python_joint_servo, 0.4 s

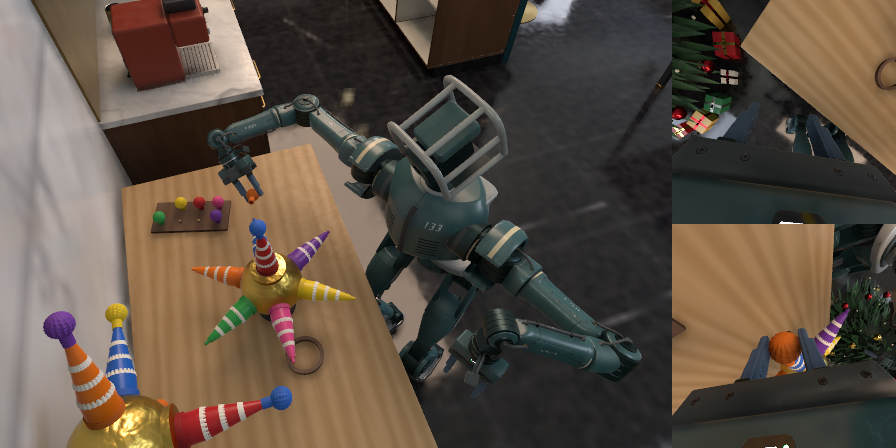R joints 99 101 -100 84 -49 101 -56, 292 -497 164, -1 70 -72, -68 52 51, 39. L joints 101 85 -69 130 102 -104 47, 335 337 269, 25 0 -97, 0 -100 0, 66. Torso joints 334. Base. Camera 764 387 1334, -40 -43 -81, -72 70 -1
right.servo_j([1.728, 1.760, -1.743, 1.470, -0.854, 1.762, -0.976])
right.gripper.move(0.039)
left.servo_j([1.766, 1.479, -1.206, 2.270, 1.773, -1.807, 0.812])
left.gripper.move(0.066)
torso.move(0.334)
base.move(0.000, 0.000, 0.000)

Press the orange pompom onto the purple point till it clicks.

right.servo_j([1.712, 1.945, -1.893, 1.669, -0.539, 1.677, -0.785])
right.gripper.move(0.035)
left.servo_j([1.760, 1.483, -1.209, 2.275, 1.767, -1.799, 0.811])
torso.move(0.337)
